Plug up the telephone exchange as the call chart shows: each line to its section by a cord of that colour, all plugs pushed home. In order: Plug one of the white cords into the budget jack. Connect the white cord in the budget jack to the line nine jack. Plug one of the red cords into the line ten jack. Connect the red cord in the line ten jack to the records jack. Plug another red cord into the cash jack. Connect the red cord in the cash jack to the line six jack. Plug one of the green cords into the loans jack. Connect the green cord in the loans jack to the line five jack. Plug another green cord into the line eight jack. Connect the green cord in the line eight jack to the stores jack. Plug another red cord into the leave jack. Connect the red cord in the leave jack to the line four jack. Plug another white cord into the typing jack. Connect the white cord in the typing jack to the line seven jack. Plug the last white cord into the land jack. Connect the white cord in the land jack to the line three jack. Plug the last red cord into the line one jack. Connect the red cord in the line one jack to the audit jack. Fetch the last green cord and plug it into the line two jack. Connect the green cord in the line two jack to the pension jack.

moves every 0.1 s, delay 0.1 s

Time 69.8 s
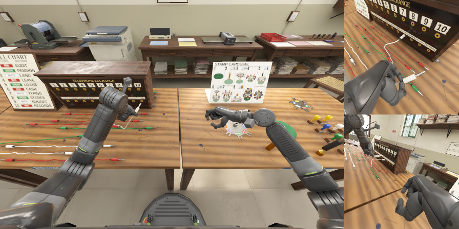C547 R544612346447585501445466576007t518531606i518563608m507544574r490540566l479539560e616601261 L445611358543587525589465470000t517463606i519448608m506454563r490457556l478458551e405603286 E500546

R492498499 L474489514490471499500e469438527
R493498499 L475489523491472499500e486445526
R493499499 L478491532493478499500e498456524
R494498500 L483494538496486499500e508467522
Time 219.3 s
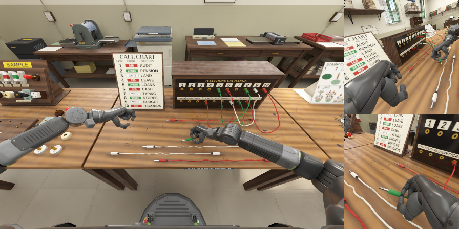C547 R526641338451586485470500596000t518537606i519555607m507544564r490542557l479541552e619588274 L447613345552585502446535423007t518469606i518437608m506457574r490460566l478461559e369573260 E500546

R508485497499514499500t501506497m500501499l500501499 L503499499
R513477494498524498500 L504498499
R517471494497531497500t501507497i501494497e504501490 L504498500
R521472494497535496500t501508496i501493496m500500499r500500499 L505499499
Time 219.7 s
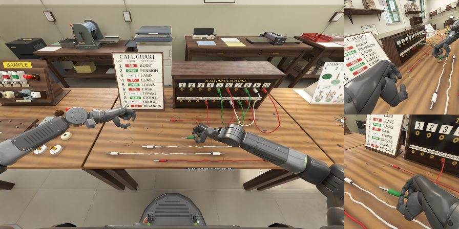C547 R530634337451587495495503600000t518537606i519555607m507545563r490543557l478542551e621589270 L448613345552585502446535423007t518469606i518437608m506457574r490460566l478461559e369573261 E500546

R524477494497537495500t501509495i502492495 L506499500
R525484494496538495500t501510495i502490495 L506499500
R526489494495538494500t501512494i502489494 L506498500
R528495494494537494500t502513493i501489493e482514515 L507499499
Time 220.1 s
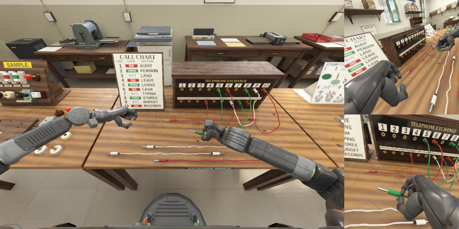C547 R540625336459590515546506588000t517537606i521554607m507545563r490543556l478542551e617593271 L450613345552585502446535423007t518469606i518437608m506457574r490460566l478461559e370573262 E500546

R527498494493536494500i501488493e481512518 L507499499
R522499496494529495500 L506499500
R516500497496521496500 L505498500
R514501497497517496500t502511494i502490494e490504509 L505498500
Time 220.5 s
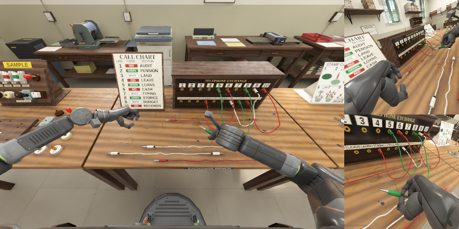C547 R551624334475594524581507558000t517538606i519554607m507545563r490543556l478542551e611597276 L452612345552585502446535423007t518469606i518437608m506457574r490460566l478461559e370573263 E500546

R512501498497516497500t501507497i501494497l500500499e500483520 L505498499
R512501498496517497500t501506498i501495498e509454533 L505499499
R517501498496520497500t501506497i501494497e510440536 L505499500
R520500498496523496500t502508496i501492496e505443532 L506498500
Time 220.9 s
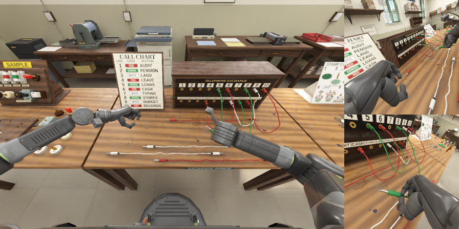C547 R556625334485596525593505537000t517537606i519554608m507545563r490543556l478542550e613583287 L454612345552585502446535423007t518469606i518437608m506457574r490460566l478461559e370574264 E500546

R522502500495525496500t502510495i502491495e498455526 L506499499
R525504505495528496500t502512494i502489494e493466522 L507498499500499500500
R526509514495527496500t502513493i501488493e491474519 L507498499
R522514529496518497500t503513492i500488492e488485516 L508499499
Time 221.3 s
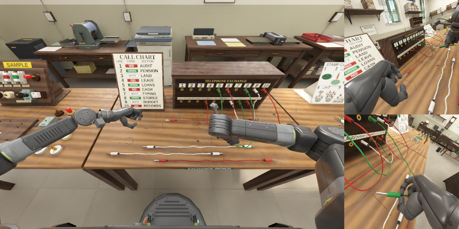C547 R567627335499598522600501500000t516538606i521554608m507545563r490543556l478542550e611568296 L457612345552585502447535423007t518469606i518437608m506457574r490460566l478461559e371574265 E500546

R515515542498508499500e486495514 L507498500
R508510546e482501515 L507498500
R503504547t503513493e481499516 L507499499
R500499547 L506498498
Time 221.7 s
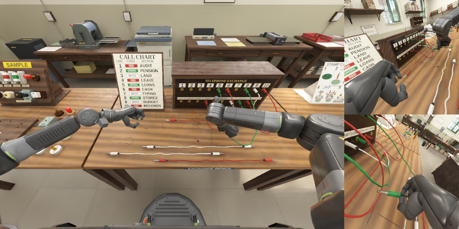C547 R572632352504598519599499488000t516538606i519553608m507545562r490543556l478542550e604566302 L460612345552585502447535423007t518469606i518437608m506457574r490460566l478461559e372574266 E500546

R499499546501499500500 L505499498
R499499544502499500500 L504499499499500500500
R499499542504499500500 L504499499
R499499539507499500500 L503498499
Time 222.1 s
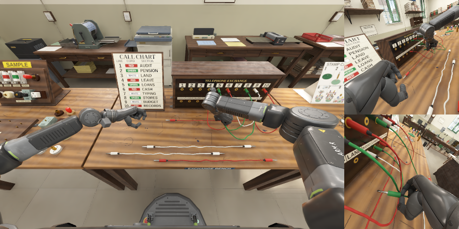C547 R572632371503598520599499488000t516538606i519553608m507545562r490543556l478542550e594566309 L462612345552585502447534422007t518469606i518437608m506457574r490460566l478461559e372574267 E500546

R499500533509499500500 L503498499
R500501527509499499500 L503498499
R500500519507499500500
R500499510504499500500t503511494i502490494
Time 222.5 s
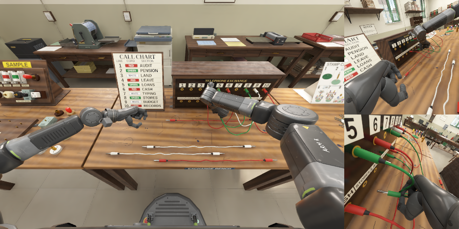C547 R571633384504595530599500488000t516538606i519553608m507545562r490543556l478542550e588568311 L463611345552585502447534422007t518469606i518437608m506457574r490460566l478461559e373574268 E500546

Rt502507497i501493497r500501500
R500499499501500500500t502506497i501494497
Rt502506497 L501499499
hold
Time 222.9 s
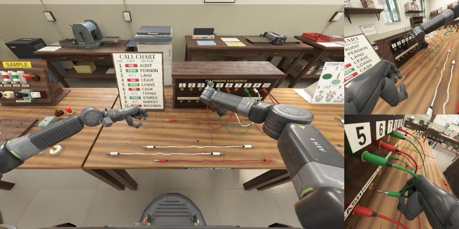C547 R571633386504594533599500489000t516537606i519554608m507545562r490543556l478542550e588568311 L463611345552585502447534422007t518469606i518437608m506457574r490460566l478461559e373574268 E500546

hold
R501500503499504500500
R501501507499509500500
R499501508499510500500
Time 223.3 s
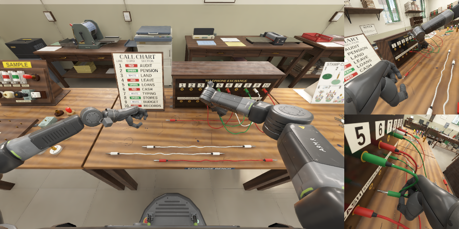C547 R571633387505595532599500485000t516537606i519554608m507545562r490544556l478542550e584569313 L463611345552585502447534422007t518469606i518437608m506457574r490460566l478461559e372575268 E500546

R500501506499508500500
R500499503
R501499501t502508496i501493495
Rt503510496i502491495
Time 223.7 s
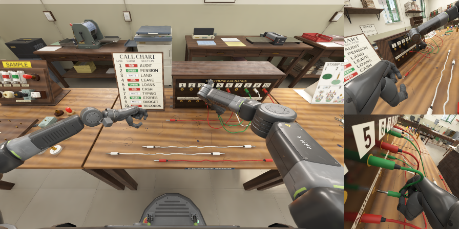C547 R571634389508595530597500476000t516537606i519554608m507545562r490543556l478542550e579570314 L463611345552585502447534422007t518469606i518437608m506457574r490460566l478461559e373574268 E500546

Rt503511495i502490494
Rt503512494i502489493
Rt503513493i501488492
R500498499i501487492
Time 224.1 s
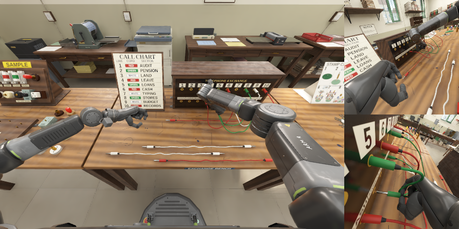C547 R571634390508595531597500476000t516538606i520554608m507545563r490544556l478542550e579570314 L463611345552585502447534422007t518469606i518437608m506457574r490460566l478461559e373574268 E500546

R500497498
hold
hold
hold
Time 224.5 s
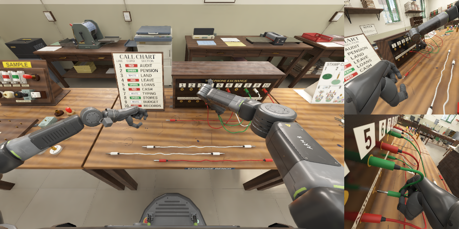C547 R571633389508595531597500476000t516538606i519553608m507545563r490544556l478542550e579569314 L463611345552585502447534422007t518469606i518437608m506457574r490460566l478461559e373574268 E500546

R501499503499501501500
R501499507498500501500
R501499509
R500498508
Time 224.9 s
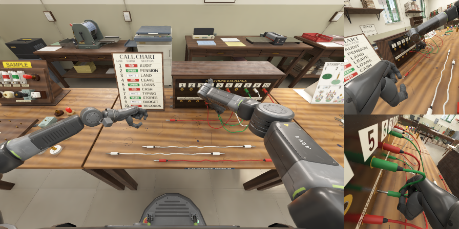C547 R571634391507595529597500476000t516538606i519553608m507545563r490544556l478542550e576570315 L463611345552585502447534422007t518469606i518437608m506457574r490460566l478461559e373574268 E500546

hold
hold
hold
R502497501506500498500
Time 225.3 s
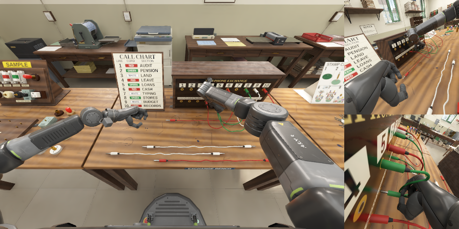C547 R571633393507595529597501476000t516538606i519553608m507545563r490544556l478542550e574569315 L463611345552585502447534422007t518469606i518437608m506457574r490460566l478461559e373574268 E500546

R502496504513500496500
R502497506515500496500
R501497507513500497500
R500497510508500498500
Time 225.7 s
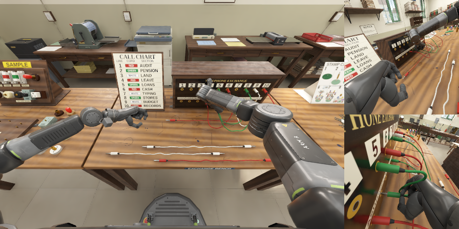C547 R572633395511589544597500476000t515538606i519554608m507545563r490544556l478542550e578571314 L463611345552585502447534422007t518469606i518437608m506457574r490460566l478461559e373575268 E500546

R499497512
R498496513
R499495514
R499495515
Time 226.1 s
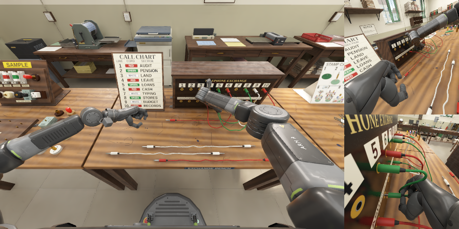C547 R572633399513587548597500475000t513539605i519554608m507545563r490544556l478542550e574572315 L463611345552585502447534422007t518469606i518437608m506457574r490460566l478461559e373575269 E500546

R499495516
R499495516
hold
hold
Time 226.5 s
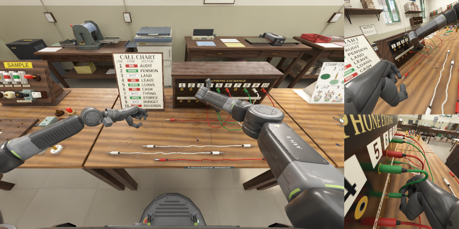C546 R572633400513587548597500474000t511540604i519555608m507545563r490544556l478542550e573572317 L463611346552585502447534422007t518469606i518437608m506457574r490460566l478461559e373575270 E500546

hold
hold
hold
R500497506
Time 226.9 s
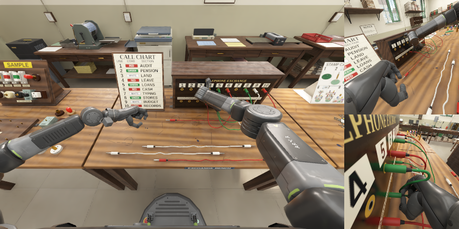C547 R572633401513587548597500475000t512540605i519555608m507545563r490544556l478542550e572572316 L463611345552585502447534422007t518469606i518437608m506457574r490460566l478461559e373575269 E500546

R500500505
R500500506
R500500508
hold
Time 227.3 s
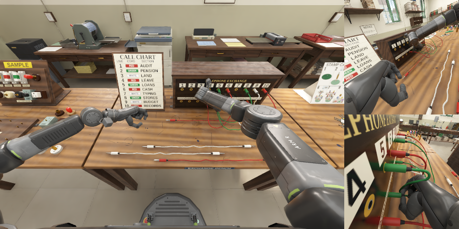C547 R572634401513586549597500475000t513540604i519554608m507545562r490544556l478542550e571573316 L463611345552585502447534422007t518469606i518437608m506457574r490460566l478461559e373575269 E500546

R500498508
R500497508
hold
R499497508
R499497509
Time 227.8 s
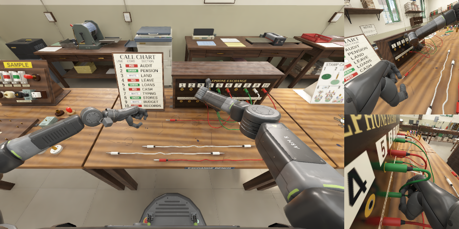C546 R572634402513586549597500475000t513540605i519554607m507545562r490544556l478542550e571573316 L463611345552585502447534422007t518469606i518437608m506457574r490460566l478461559e373575269 E500546

R499497511
R499498512
R499498514
R500498515
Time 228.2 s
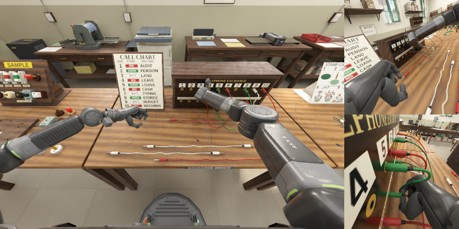C546 R572634403513586549597500474000t513540604i519555607m507545563r490544556l478542550e569573317 L463611346552585502447534422007t518469606i518437608m506457574r490460566l478461559e373575270 E500546

R500497515
R500497515
hold
hold
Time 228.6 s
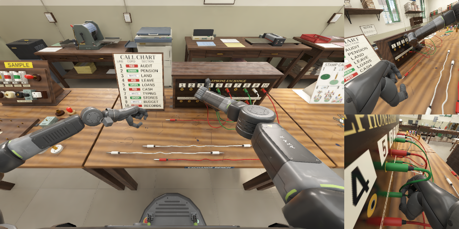C546 R572634403513586549597500474000t513540604i519555607m507545563r490544556l478542550e568573318 L463611346552585502447534422007t518469606i518437608m506457574r490460566l478461559e373575271 E500546

R501497506
R501498499i503486493l500500501e516493499
R502498498t505506497i502491495m500499503r500499502l501499502
R501498498t504498501i500501499m500498507r500498506l501499503
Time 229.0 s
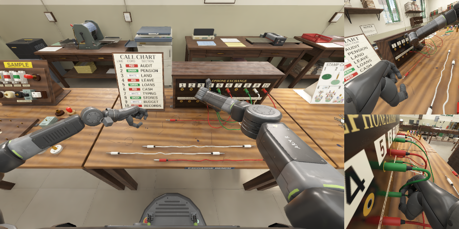C547 R572634400513586549597500475000t514540604i519554607m507545563r490543556l478542551e573572315 L463611345552585502447534422007t518469606i518437608m506457574r490460566l478461559e373575268 E500546

R500497498t503492502i499507500m500500508l501498507
R500496497t503491502i499508500m500501507r500499504l500499504
R500492490t503492502i499507500m499500507r500500502 L498499498
R500489482t501497501i499503501r500500502l500500502 L496498499
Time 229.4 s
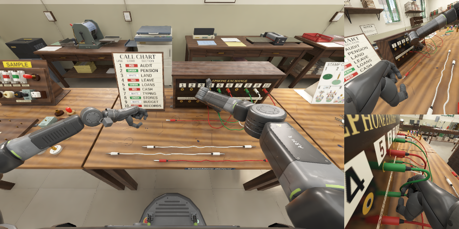C547 R572633398512586549597500476007t518531606i518562607m506544573r490541562l478540556e576571314 L463611345552585502447534422007t518469606i518437608m506457574r490460566l478461559e373574267 E500546

R501487472m500500502r500500502 L494498499
R501488464t499501500r500500502 L492499499
R501489451i500499500m500500499l500500501e539493484 L490499499
R500488440r500499501e541493481 L488499499
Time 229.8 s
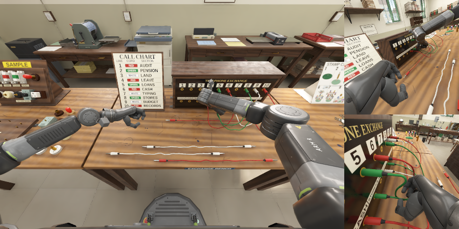C547 R572628384512586549597500476008t517531607i518563608m506544575r490541564l478540559e590568310 L459611345552585502447534422007t518469606i518437608m506457574r490460566l478461559e371574266 E500546

R501487434r500499501e539497478 L487499499
R502488434499499500500r500499501l501499501e537508473 L485499500
R505490442500490500500e539506468 L483499500
R509493452500479500500 L482500500
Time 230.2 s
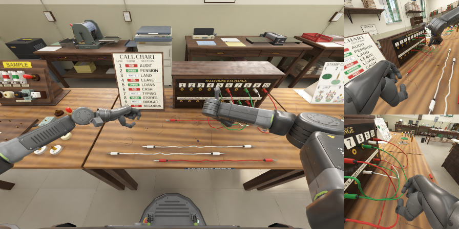C547 R573623359510586550598500481007t517531607i518563608m506543574r490540566l479539560e607569299 L452611345552585502447534422007t518469606i518437608m506457574r490460566l478461559e370573263 E500546

R511495465499470500500 L480499500
R512497477499466500500 L479498500
R512499486500463501500 L480499500
R512500491500462501500 L480500500
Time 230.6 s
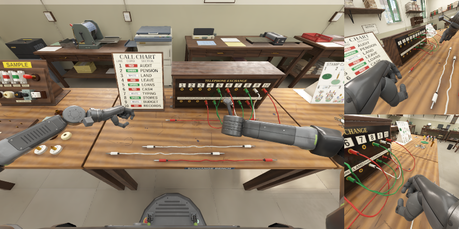C547 R576622348486586548596500527007t517531607i518563608m506543574r490540566l479539560e625564281 L444611346552585502447534422007t518469606i518437608m506457574r490460566l478461559e368572259 E500546

R513500494500461500500 L481500500
R513501497500460500500 L483500500
R512502498500460501500 L485499501
R512502499500461501500 L486499501
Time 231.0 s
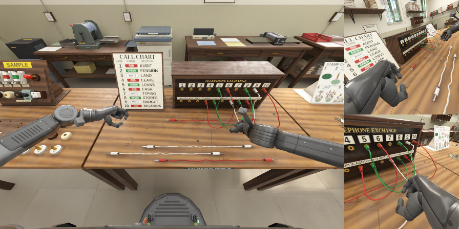C547 R580623346462587533566501575007t517531607i518563608m506543574r490540566l479539560e635557258 L436611346552585502447534422007t518469606i518437608m506457574r490460566l478461559e367571257 E500546

R510500501500468501500 L490499501
R509499502501475501500 L493500501
R507500502501479500500 L494500500
R507501501500479500500 L495500500
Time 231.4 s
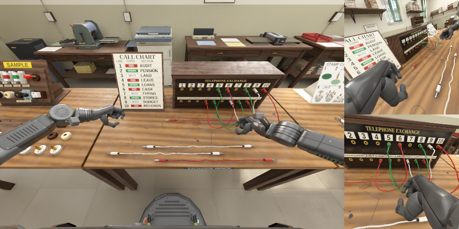C547 R583623345452586516532501595007t517531607i518563608m506543574r490540566l479539560e636554251 L433611346552585502447534422007t518469606i518437608m506457574r490460566l478461559e367570256 E500546

R505500501500480500500 L496500500
R505500501500482500500 L496500501
R504500501500483500500 L496499500
R504499501500483500500 L496499500
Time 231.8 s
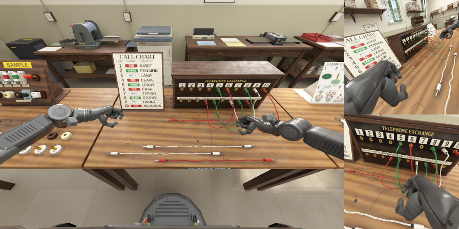C547 R585624345449586502506501600007t517531607i518563608m506543574r490540566l479539560e636554252 L431612346552585502447534422007t518469606i518437608m506457574r490460566l478461559e367570255 E500546

R503499500501484500500e499499508 L496499500
R501500499501489500500 L497500500
R500499500
hold
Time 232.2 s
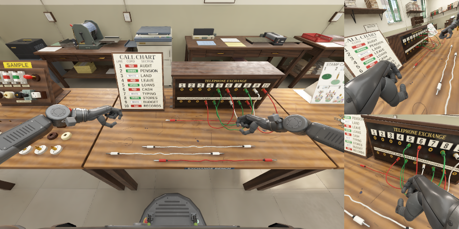C547 R586624345449586495491500600007t517531607i518563608m506543574r490540566l479539560e636554255 L430612346552585502447534422007t518469606i518437608m506457574r490460566l478461559e367570255 E500546

hold
L500499500
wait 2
L499500501
R499500500
L500499500
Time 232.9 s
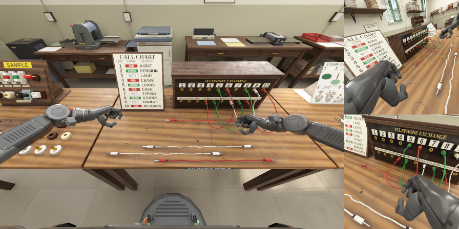C547 R586624345449586495491500600007t517531607i518563608m506543574r490540566l479539560e636554255 L430612346552585502447534422007t518469606i518437608m506457574r490460566l478461559e367570255 E500546

hold
hold
B500501500
B500504500
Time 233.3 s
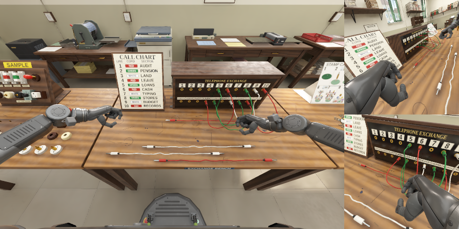C547 R586624345449586495491500600007t517531607i518563608m506543574r490540566l479539560e636554255 L430612346552585502447534422007t518469606i518437608m506457574r490460566l478461559e367570255 E500546

R500499500 B500512500
R499499500500499500500 B500522500
B500534500
B500544500
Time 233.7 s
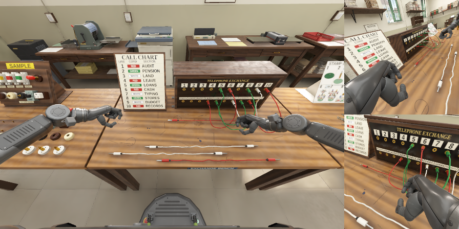C547 R585624345449586495490500599007t517531607i518563608m506543574r490540566l479539560e634554255 L429611346552585502447534422007t518469606i518437608m506457574r490460566l478461559e365570255 E500546

B500551500
B499556500
L501499500 B499561500
R501499499 B499563500
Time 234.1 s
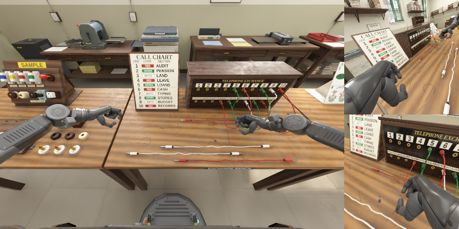C547 R586624345449586495490500599007t517531607i518563608m506543574r490540566l479539560e635554255 L430612346552585502447534422007t518469606i518437608m506457574r490460566l478461559e366570255 E500546

B500562500
B500558500
B500553500
B500548500
